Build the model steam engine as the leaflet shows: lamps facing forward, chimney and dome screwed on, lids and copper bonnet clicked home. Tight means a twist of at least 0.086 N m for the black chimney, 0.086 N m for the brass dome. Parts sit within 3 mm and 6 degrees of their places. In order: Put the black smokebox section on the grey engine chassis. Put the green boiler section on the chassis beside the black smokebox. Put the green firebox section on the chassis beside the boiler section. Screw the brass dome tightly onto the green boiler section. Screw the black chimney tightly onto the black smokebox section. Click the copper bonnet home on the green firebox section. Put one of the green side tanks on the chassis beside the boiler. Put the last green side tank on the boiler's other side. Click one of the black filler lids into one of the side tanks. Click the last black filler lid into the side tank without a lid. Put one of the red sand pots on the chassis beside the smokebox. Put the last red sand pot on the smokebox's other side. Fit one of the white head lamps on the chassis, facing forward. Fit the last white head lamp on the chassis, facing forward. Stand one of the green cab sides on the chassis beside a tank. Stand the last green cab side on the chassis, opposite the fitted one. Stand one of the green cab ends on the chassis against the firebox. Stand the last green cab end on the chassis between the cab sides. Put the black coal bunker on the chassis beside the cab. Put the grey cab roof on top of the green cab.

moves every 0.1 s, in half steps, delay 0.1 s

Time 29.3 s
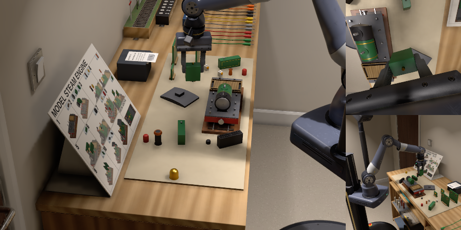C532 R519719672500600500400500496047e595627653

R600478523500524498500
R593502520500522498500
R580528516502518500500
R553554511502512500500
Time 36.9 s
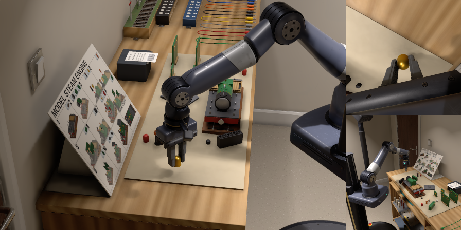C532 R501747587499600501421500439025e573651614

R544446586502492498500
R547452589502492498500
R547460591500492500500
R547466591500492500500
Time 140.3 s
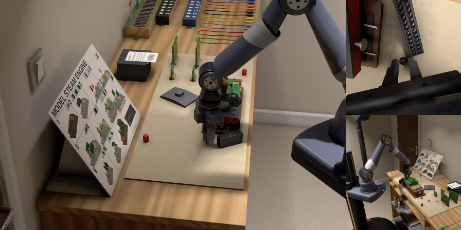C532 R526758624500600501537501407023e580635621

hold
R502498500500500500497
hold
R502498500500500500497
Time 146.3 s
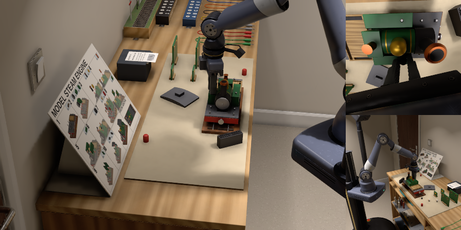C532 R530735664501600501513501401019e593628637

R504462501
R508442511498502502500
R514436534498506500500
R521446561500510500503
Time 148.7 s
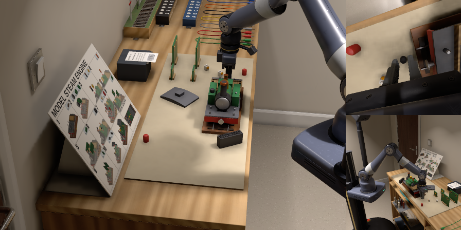C532 R549758717501600500486501401022e592645669

hold
R502500500
R502498498500500502497
hold
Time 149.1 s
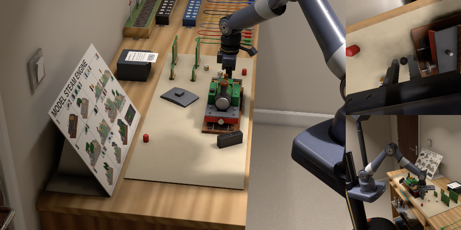C532 R549758717501600500486500401019e592645669

R502498500500500500497
hold
R502498500500500500497
hold
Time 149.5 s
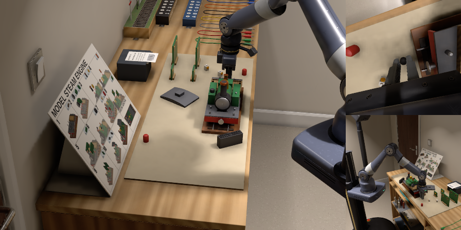C532 R549758717501600500486500401014e592645669

hold
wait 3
R502472498500500500493
R501442494500500500493
R503416481500498500493
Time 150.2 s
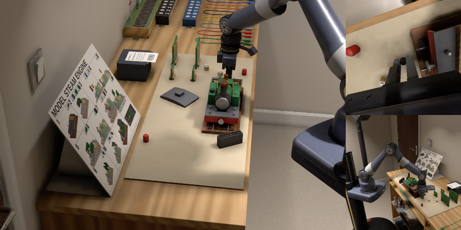C532 R549754717501600500486500401014e593642667

R502404467500496500500
R503406449500494500500
R502416433500490500500
R504430420500488500500
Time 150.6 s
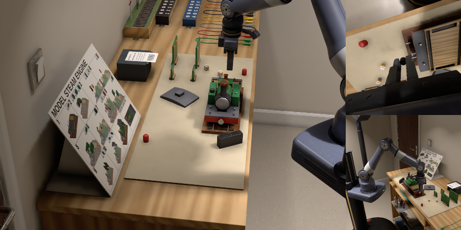C532 R549737710501600501488501401014e598633659

R504442410500488500500
R505456404498488500500
R504468398498486500500
R503484394498486500500
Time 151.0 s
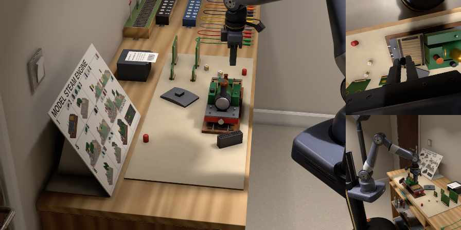C532 R549724691500600501498501400014e606624644

R505498393498486498500
R505518404498486500500
R503534416500488500500
R503542447
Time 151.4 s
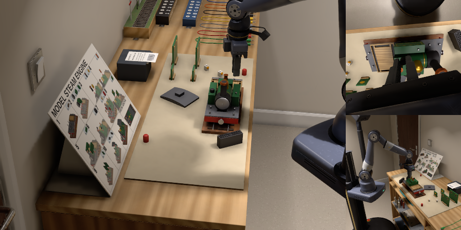C532 R550724669500600501508501400014e611619634

R501540473498498500500
R503524491
hold
hold
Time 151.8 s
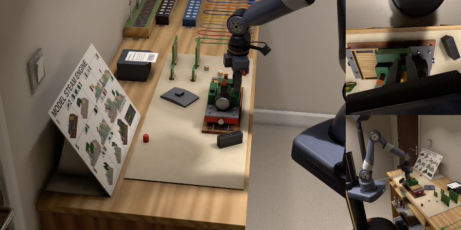C532 R550732661500600501512500401014e609620632

hold
hold
R500504500
R500508500
R502508500
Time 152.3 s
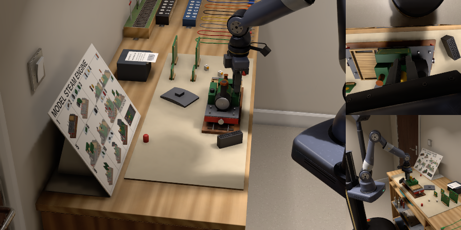C532 R550733661500600501512501401014e608620633

R502508500
R502508500
R502506500
R502504500
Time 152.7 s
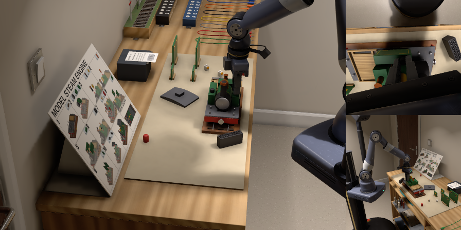C532 R550734661500600501512500401014e607621633

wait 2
R502504500
R502510500
R502512500
R502512500
R502512500
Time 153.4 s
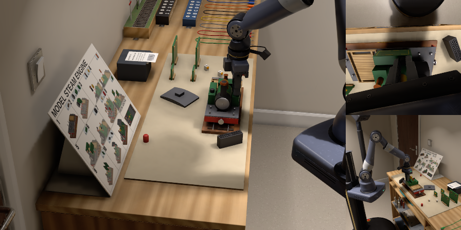C532 R550735661500600501512501401014e607621633

hold
R502506500
R502502500
R502500500
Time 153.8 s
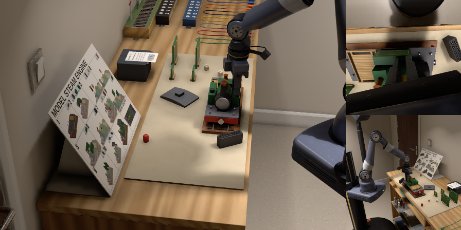C532 R550735661500600501512501401014e607621633

hold
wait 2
R502500500500500500510
R502500500500500500505
hold
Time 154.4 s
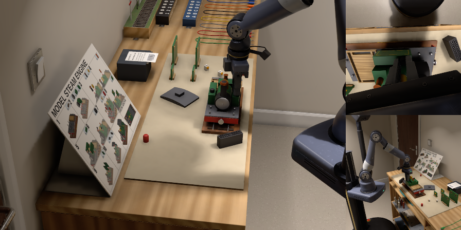C532 R550735661500600501512501401023e607621633

hold
R502494500
R502472500
R500442500500496500500
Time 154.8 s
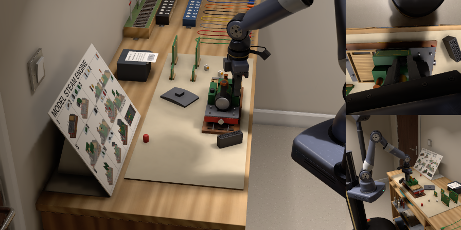C532 R550735661500600501512501401019e607621633

R487412494500488502500
R469396485500478502503
R444410473499460504500
R425436465497444505504
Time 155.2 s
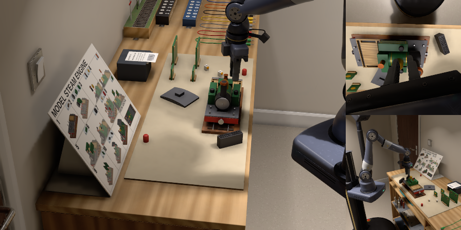C532 R546718659499600501520501402020e614618629

R411470457497434505500
R405496456495432505503
R402518455495430505500
R404532454495430507503
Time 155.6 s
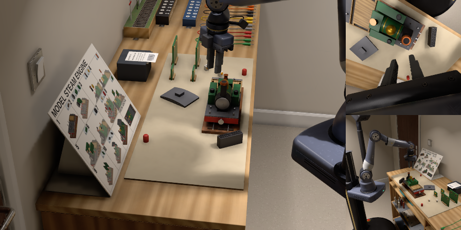C532 R527710650497600497562500422027e605621629

R406542452493430505500
R407550456492430503500
R407562456492430503500
R409570455492432503500
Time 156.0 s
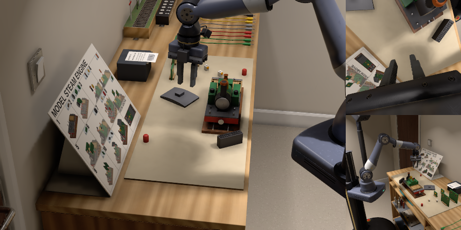C532 R506718641497600491593499464030e585632630

R413578457492434503500
R418584460494438501500
R429586466496446501500
R444586471496456501500
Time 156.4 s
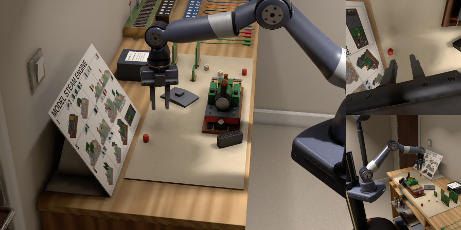C532 R486735631503599486599499514030e564652628

R466570482496472501500
R482552491498486502500
R494524499
R502506500
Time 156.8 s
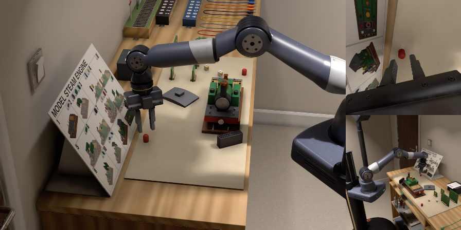C532 R477750627507599485593499537030e554670627

R504498499500500500500
hold
hold
R502514500
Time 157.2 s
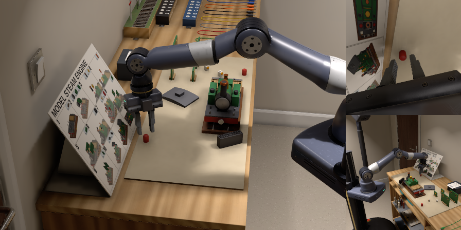C532 R477751627507599485593499537030e554670627

R500526500
R500522500
R502510500500500500470
hold
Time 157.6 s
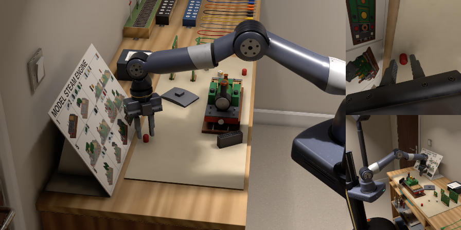C532 R477755627507599485593499537030e553672627

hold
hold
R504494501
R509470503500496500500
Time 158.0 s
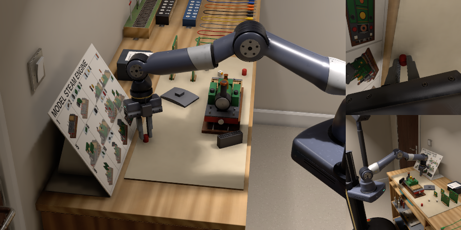C532 R477756627507599485593499537017e553673627

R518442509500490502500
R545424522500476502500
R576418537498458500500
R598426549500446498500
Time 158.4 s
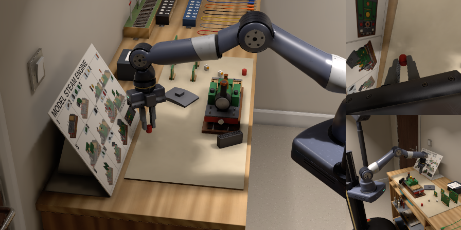C532 R483743630508599486587500549018e561657629

R607442554500440498500
R614456557500434498500
R616468558502434498500
R614480557502434498500
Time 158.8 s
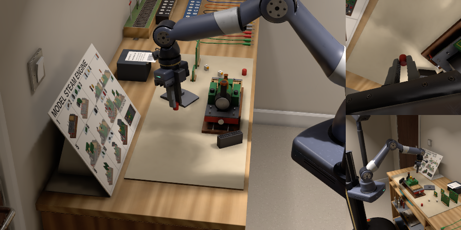C532 R504733641513599489561500579017e573643631

R612490557502436500500
R587508545500450500500
R556526529500468498500
R527538513502484498500
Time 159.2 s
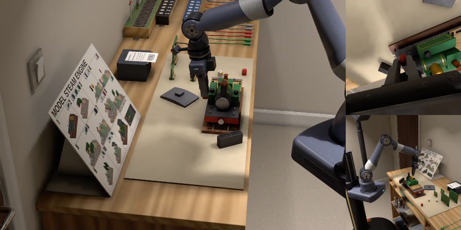C532 R527732652517599497518500598017e587631634

R511540504
R504524501
R502506502
hold
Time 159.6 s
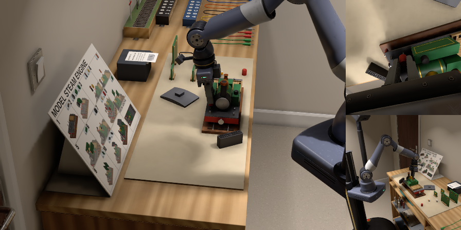C532 R529738653518598498514499599017e585632634

hold
hold
R502502500
R500506500
R502508500
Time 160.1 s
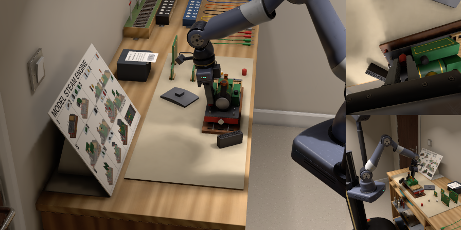C532 R529739653518598498514499599017e585633634

R502508500
R502508502
R502508500
R502506500
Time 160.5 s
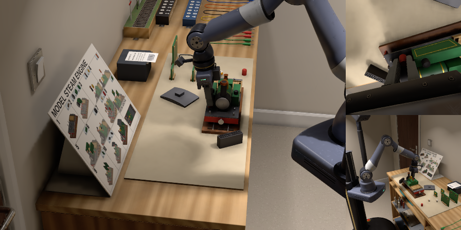C532 R529741653518598498514499599017e584634635

R502506500
hold
hold
R502500500500500500510
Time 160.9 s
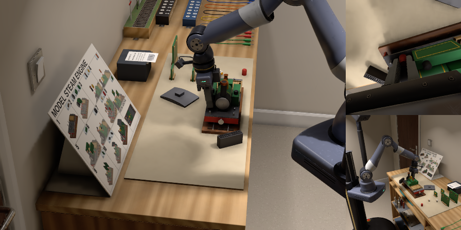C532 R529742653518598498514499599017e583634635

R502500500500500500504
hold
hold
R502494502
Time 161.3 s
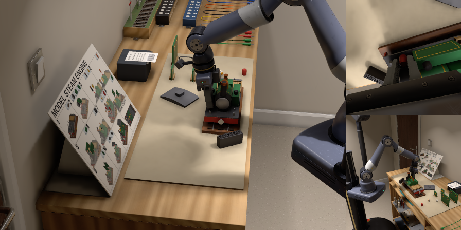C532 R529742653518598498514499599021e583634635

R502476502
R502456500
R502434500
R504422501
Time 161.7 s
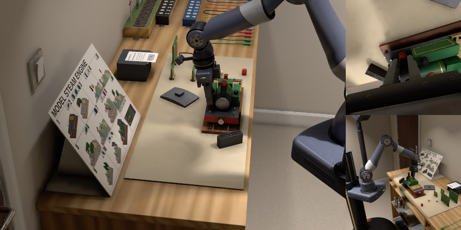C532 R529737653518598498514499599021e585632634

R509418515498504502500
R516424532499508504503
R527446558501516506500
R537468581504522509504
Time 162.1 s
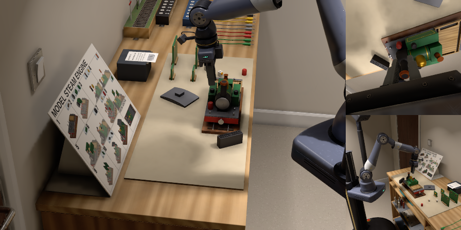C532 R531719658515599497519500598023e596626635

R541488594504526511500
R544500600504528511500
R544512600504526509500
R544518598506526511504
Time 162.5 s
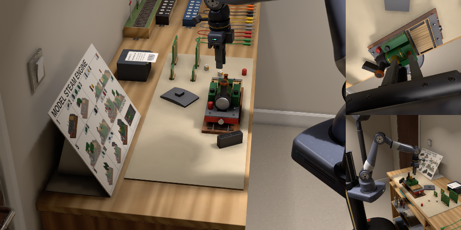C532 R540717679507600498538500593025e602624641

R544524596506526511500
R544528596506526511503
R541532594508526509500
R542536596508526509500
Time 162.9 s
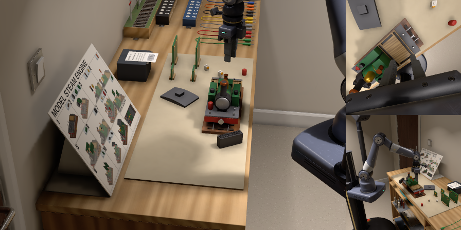C532 R548722697499600500553500585032e605625647

R541540592508524509500
R541546590509524506500
R540550586509524506500
R537556583509522506500
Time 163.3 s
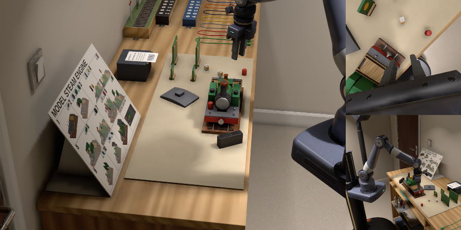C532 R557731717494600506568500573032e606629658

R534562575507520507500
R529566562507518505500
R519558539507512503500
R509544519504506501500
